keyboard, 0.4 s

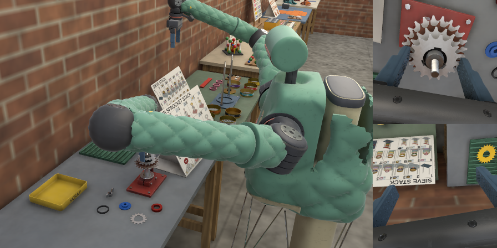R -38 477 1936, 0 100 0, -20 0 -98, 110. L -127 771 1292, 0 100 0, -36 0 -93, 68. Base. Camera 1738, 2 44 90, 100 -4 0

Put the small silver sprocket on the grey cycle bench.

L> a9 r46 w4 x9
